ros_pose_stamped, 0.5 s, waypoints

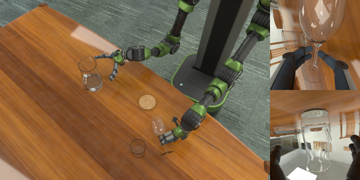R 657 -491 854, 86 -44 -26, 45 89 0, 126, tips 0 -95 133, 12 93 134, -12 93 134. L 858 35 794, 58 -50 -64, -47 44 -77, 13, tips 0 15 146, 12 -14 147, -12 -16 146. Camera 1304 181 2092, -43 -29 -86, -51 86 -4
right_pose: {position: {x: 0.6570, y: -0.4907, z: 0.8537}, orientation: {x: 0.184, y: 0.773, z: -0.142, w: 0.591}}
right_gripper: {position: 0.1261}
right_thumb: {thumb_x: 0.0000, thumb_y: -0.0946, thumb_z: 0.1328}
right_index: {index_x: 0.0115, index_y: 0.0932, index_z: 0.1339}
right_middle: {middle_x: -0.0115, middle_y: 0.0932, middle_z: 0.1339}
left_pose: {position: {x: 0.8576, y: 0.0348, z: 0.7936}, orientation: {x: -0.369, y: 0.828, z: -0.381, w: 0.182}}
left_gripper: {position: 0.0130}
left_thumb: {thumb_x: 0.0000, thumb_y: 0.0151, thumb_z: 0.1456}
left_index: {index_x: 0.0115, index_y: -0.0144, index_z: 0.1467}
left_middle: {middle_x: -0.0115, middle_y: -0.0156, middle_z: 0.1464}

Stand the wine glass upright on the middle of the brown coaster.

right_pose: {position: {x: 0.6570, y: -0.4906, z: 0.8537}, orientation: {x: 0.184, y: 0.773, z: -0.142, w: 0.591}}
right_thumb: {thumb_x: 0.0000, thumb_y: -0.0946, thumb_z: 0.1329}
right_index: {index_x: 0.0115, index_y: 0.0928, index_z: 0.1337}
right_middle: {middle_x: -0.0115, middle_y: 0.0928, middle_z: 0.1337}
left_pose: {position: {x: 0.8577, y: 0.0349, z: 0.7937}, orientation: {x: -0.369, y: 0.828, z: -0.381, w: 0.182}}
left_gripper: {position: 0.0044}
left_thumb: {thumb_x: 0.0000, thumb_y: 0.0150, thumb_z: 0.1458}
left_index: {index_x: 0.0115, index_y: -0.0067, index_z: 0.1468}
left_middle: {middle_x: -0.0115, middle_y: -0.0067, middle_z: 0.1465}
